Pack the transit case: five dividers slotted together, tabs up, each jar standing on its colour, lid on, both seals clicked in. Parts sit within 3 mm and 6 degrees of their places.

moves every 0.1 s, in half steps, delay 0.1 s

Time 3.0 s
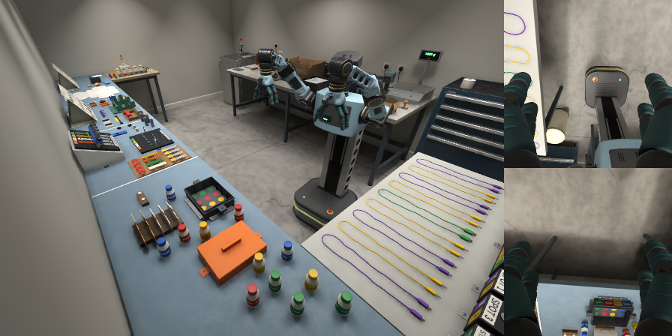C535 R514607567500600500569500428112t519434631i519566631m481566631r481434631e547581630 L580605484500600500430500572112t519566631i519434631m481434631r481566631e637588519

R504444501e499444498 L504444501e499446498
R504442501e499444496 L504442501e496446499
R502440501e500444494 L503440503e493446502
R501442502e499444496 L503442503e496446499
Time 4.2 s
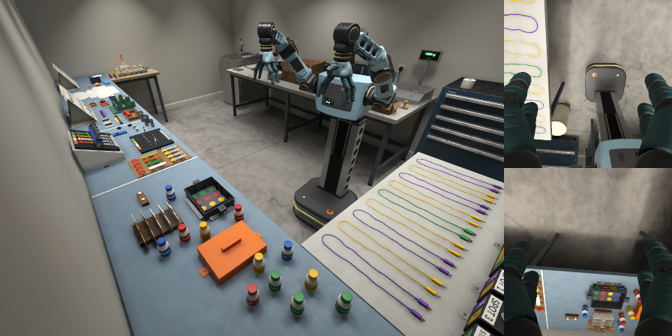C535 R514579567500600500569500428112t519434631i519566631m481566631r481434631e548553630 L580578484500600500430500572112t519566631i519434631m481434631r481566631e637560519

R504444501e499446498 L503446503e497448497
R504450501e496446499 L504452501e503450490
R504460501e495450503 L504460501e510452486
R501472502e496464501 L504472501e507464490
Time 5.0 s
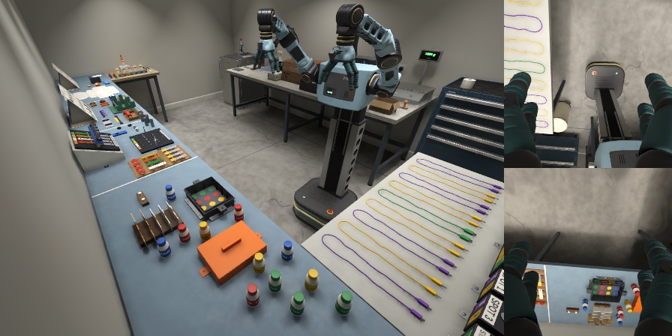C535 R514567567500600500569500428112t519434631i519566631m481566631r481434631e547539631 L580566484500600500430500572112t519566631i519434631m481434631r481566631e640546517

hold
B502500500
B506500500
B510500499
B514499499
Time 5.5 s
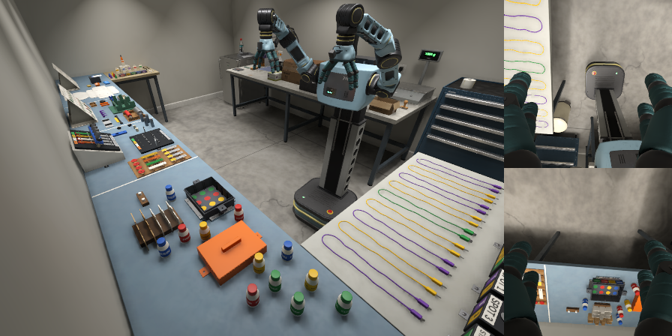C535 R513567567500600500569500428112t519434631i519566631m481566631r481434631e546539630 L579565484500600500430500572112t519566631i519434631m481434631r481566631e638547516

B517499498
B521499498
B525499498
B529499498
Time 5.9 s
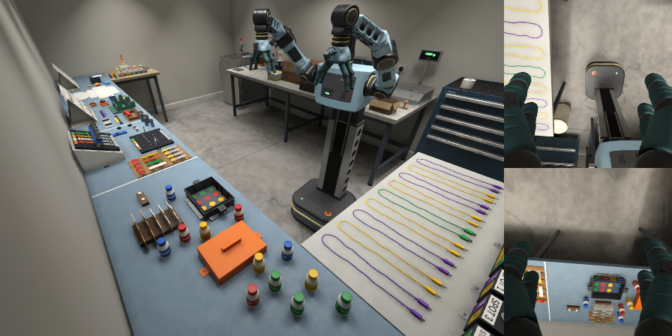C535 R508567563500600500569500428112t519434631i519566631m481566631r481434631e541539626 L574566480500600500431500572112t519566631i519434631m481434631r481566631e633547512

B532498498
B536498497
B539498497
B542498497
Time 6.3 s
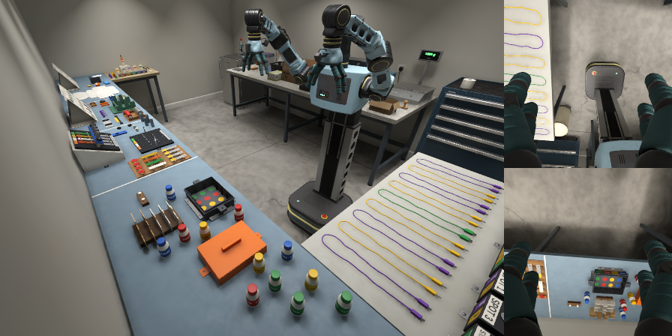C535 R497567554500600500569500427112t519434631i519566631m481566631r481434631e529539616 L562565470500600500431500573112t519566631i519434631m481434631r481566631e619547501

B544498497
B547498496
B550498496
B553497496
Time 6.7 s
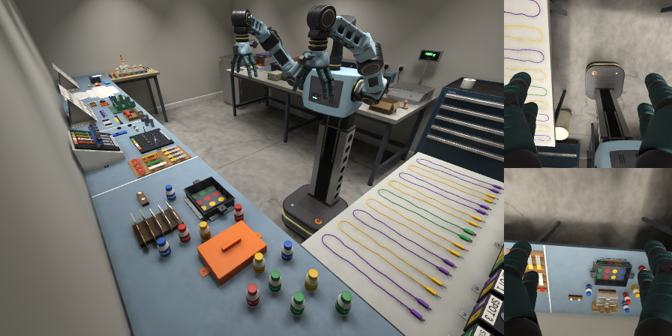C535 R484567545500600500568500427112t519434631i519566631m481566631r481434631e519539608 L549565461500600500432500573112t519566631i519434631m481434631r481566631e608547492

B554497496
B556497495
B558498495
B559498496
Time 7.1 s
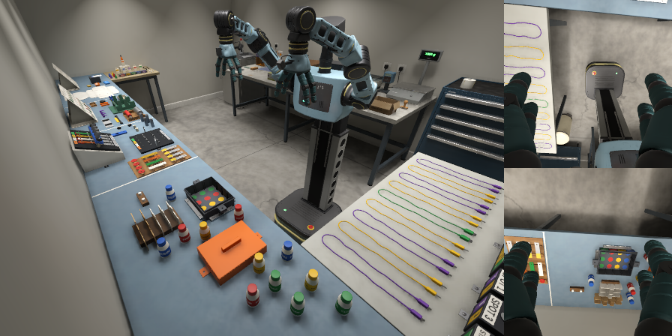C535 R464567531500600500567500426112t519434631i519566631m481566631r481434631e497539592 L527565446500600500433500574112t519566631i519434631m481434631r481566631e585547474

B560497496
B561497495
B562497495
B562497495
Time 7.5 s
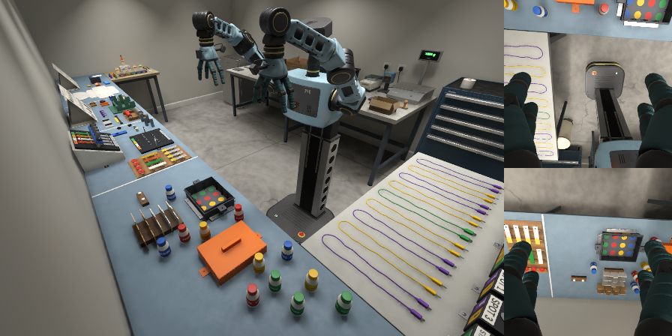C535 R447567518500600500566500425112t519434631i519566631m481566631r481434631e483539581 L510565432500600500434500575112t519566631i519434631m481434631r481566631e570546463

B562497495
B562497495
B561497495
B561497496
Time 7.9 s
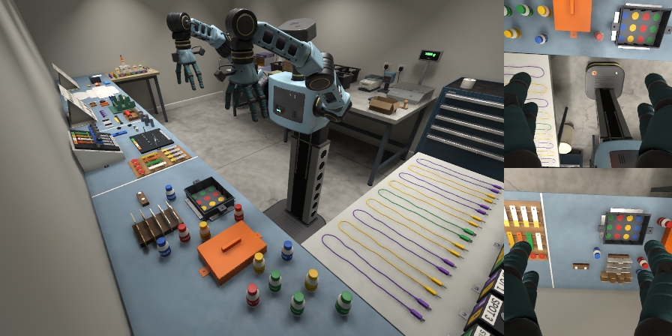C535 R427567504500600500565500424112t519434631i519566631m481566631r481434631e464539566 L488565418500600500435500576112t519566631i519434631m481434631r481566631e549546447

B560497496
L503500503 B559497496
B557497495
B555497495
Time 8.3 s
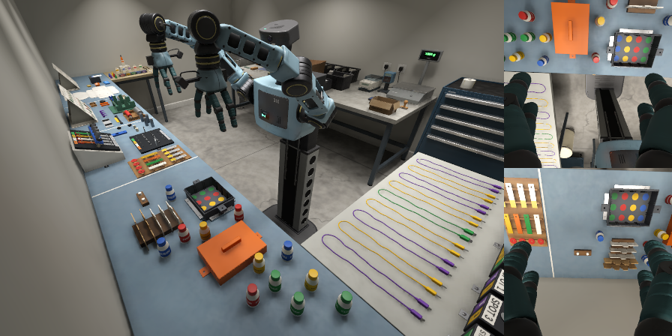C535 R404567489500600500564500423112t519434631i519566631m481566631r481434631e440539549 L464565402500600500436500577112t519566631i519434631m481434631r481566631e524546429

B554498496
B552498496
B549498496
B546497496
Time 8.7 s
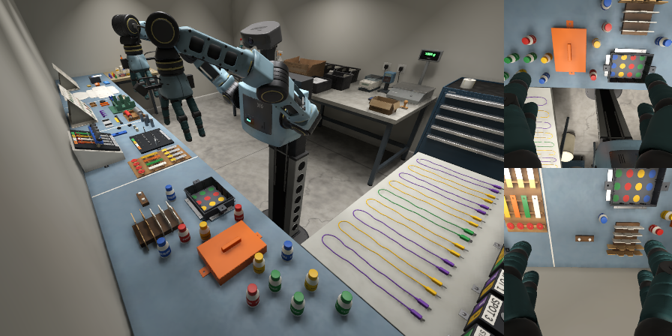C535 R389567479500600500563500422112t519434631i519566631m481566631r481434631e427539540 L447565391500600500437500577112t519566631i519434631m481434631r481566631e510546419

B544498497
B541498497
B538498497
B535498497
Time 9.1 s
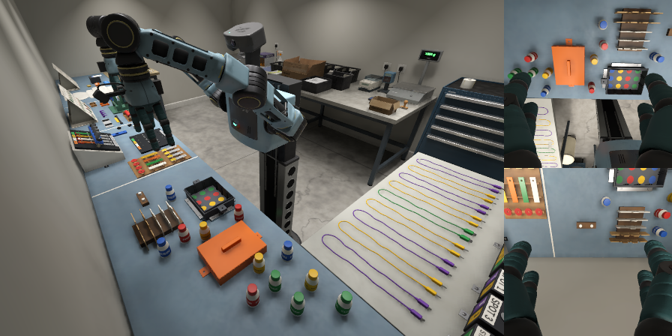C535 R374567470500600500562500422112t519434631i519566631m481566631r481434631e413539531 L431565381500600500438500578112t519566631i519434631m481434631r481566631e494546408

B532499498
B528499498
B524499498
B520499498
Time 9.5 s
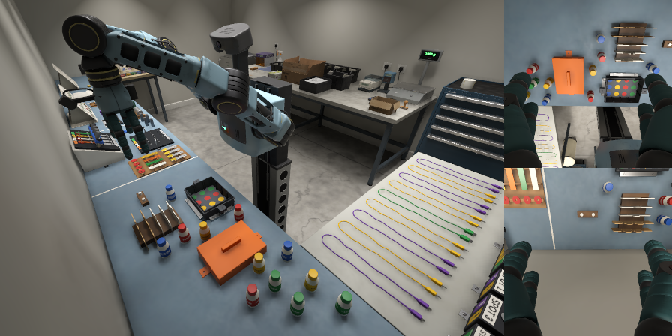C535 R362567463500600500562500421112t519434631i519566631m481566631r481434631e402539523 L420565374500600500438500579112t519566631i519434631m481434631r481566631e483546401

B516499499
B513499499
B509500499
hold
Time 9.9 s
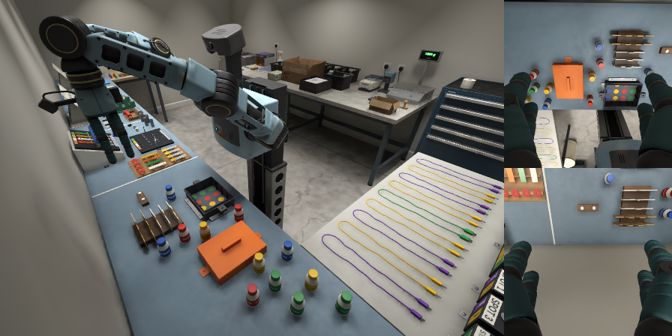C535 R356567459500600500561500421112t519434631i519566631m481566631r481434631e396539519 L413565370500600500438500579112t519566631i519434631m481434631r481566631e476546396

hold
hold
hold
hold
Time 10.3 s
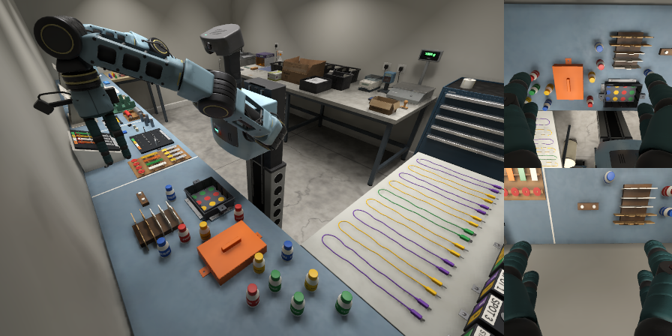C535 R356567459500600500561500421112t519434631i519566631m481566631r481434631e396539519 L413565369500600500439500579112t519566631i519434631m481434631r481566631e476546396

hold
hold
hold
hold
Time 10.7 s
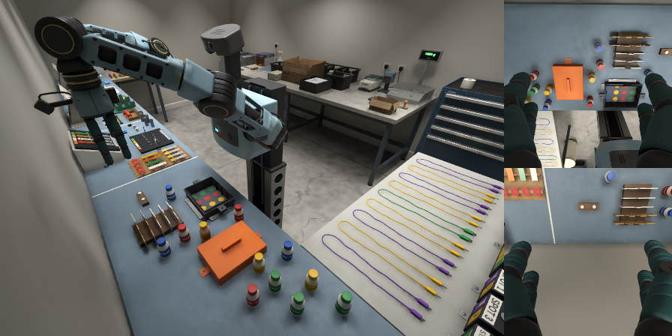C535 R356567459500600500561500421112t519434631i519566631m481566631r481434631e396539519 L412566369500600500439500579112t519566631i519434631m481434631r481566631e475547396

R511520491500496500500t500506500i500494500m500494500r500506500e487510500 L509526497
R517546478500492500500t500512500i500488500m500488500r500512500e480516502 L513556491
R528582458500478500500t500511500i500489500m500489500r500511500 L519600481
R537608442500464500500t500511500i500489500m500489500r500511500 L525630472
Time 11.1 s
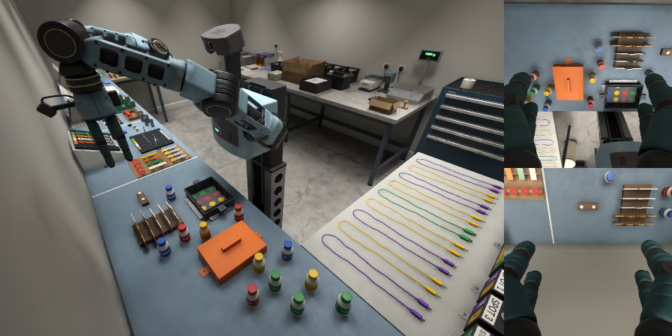C535 R357570458500600500563500422103t519441632i519560632m481560632r481440632e395540520 L413569369500600500439500579112t519566631i519434631m481434631r481566631e478546394

R544626432500450500500t500511500i500489500m500489500r500511500 L528652469
R547634429500440500500t500511500i500489500m500489500r500511500e465540477 L531660468
R549638429498432499500t500511500i500490500m500490500r500510500e459550469 L530662470
R546638431498426499500t500511500i500490500m500490500r500510500 L527654473e538558445
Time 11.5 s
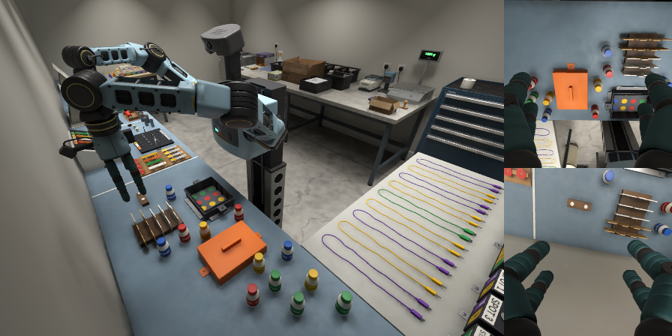C535 R362588448500600501579501439076t519455631i519547632m481547632r481453632e390544518 L417591364500600500438500579112t519566631i519434631m481434631r481566631e490550383

R546638431498422499500t500511500i500489500m500489500r500511500 L524628478e527558452
R546636431498418499500t500512499i500489499m500489499r500511499 L519596485e518552462
R546636431498418499500t500512499i500489499m500489499r500511499 L514556490e510536476
R546636431498418499500t500512500i500488500m500488500r500512500 L507526496
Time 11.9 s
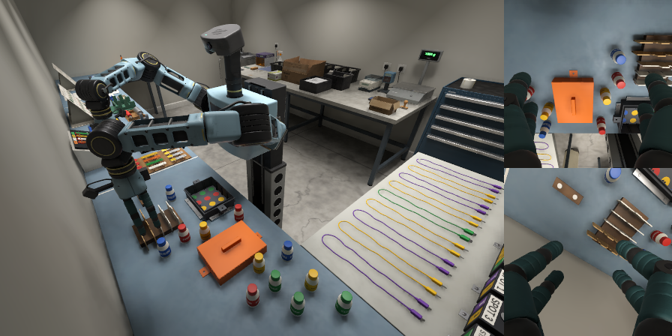C535 R370611436500600501597500476049t519469631i519535631m481535631r481465631e385552511 L420613360500600500439500579112t519566631i519434631m481434631r481566631e496559374

R546638433498420499500t500504500i500488500m500488500r500512500
R546638433498420499500t500504500i500490500m500490500r500510500
R545640430498424499500t500503500i500495500m500495500r500505500
R545642430498430499500t500504500i500495499m500495499r500505499
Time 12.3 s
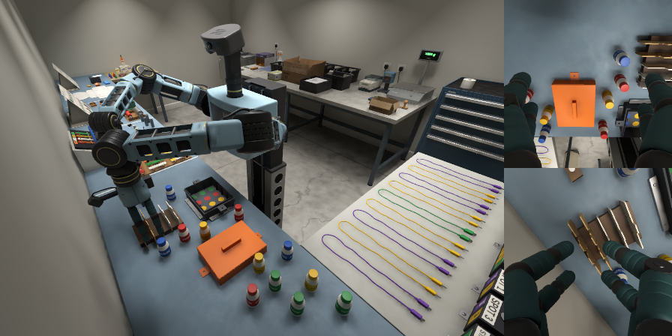C535 R377633425500600501598500520027t519478631i519521631m481521631r481479631e383562499 L421617359500600500439500579112t519566631i519434631m481434631r481566631e497561373

R543640434498438499500t500512496i500483494m500483494r500517494
R539634443498448501500t500504499i500492498m500492498r500508498
R526614462498464501500t500498501i500503501m500503501r500497501
R515588479498478501500
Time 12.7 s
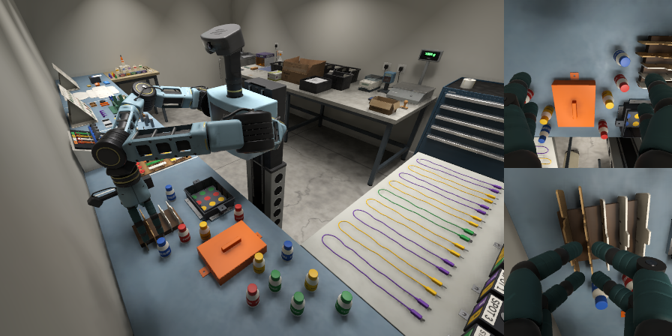C535 R384655414501600501584499554006t519488629i519510628m481510628r481490628e385576486 L421617359500600500439500579112t519566631i519434631m481434631r481566631e497561373

R506554494
hold
Rt500499500
R501500502
